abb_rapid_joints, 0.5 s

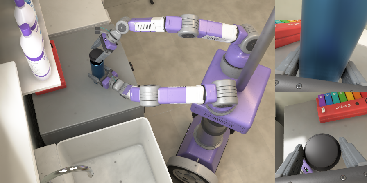R joints -39 77 -41 43 52 41 135, 681 179 1082, 48 47 -75, 70 -71 0, 76. L joints 28 77 17 80 142 52 -20, 701 181 918, 97 -22 -11, -22 -98 0, 76. Torso joints 308. Camera 58 1038 2525, 21 -45 -87, -90 -44 2
T_ROB_R: MoveAbsJ [-38.6,76.6,-41.4,43.3,51.6,40.8,135.2], vmax, fine, tool0;
T_ROB_R: g_MoveTo 76.4;
T_ROB_L: MoveAbsJ [28.3,77.1,17.2,80.5,142.2,51.8,-19.8], vmax, fine, tool0;
T_ROB_L: g_MoveTo 76.1;
Set_torso [307.9];

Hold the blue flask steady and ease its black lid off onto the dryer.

T_ROB_R: MoveAbsJ [-28.0,67.3,-31.1,53.4,52.7,46.5,107.3], vmax, fine, tool0;
T_ROB_R: g_MoveTo 66.7;
T_ROB_L: MoveAbsJ [28.3,77.1,17.2,80.4,142.2,51.7,-19.6], vmax, fine, tool0;
T_ROB_L: g_MoveTo 66.1;
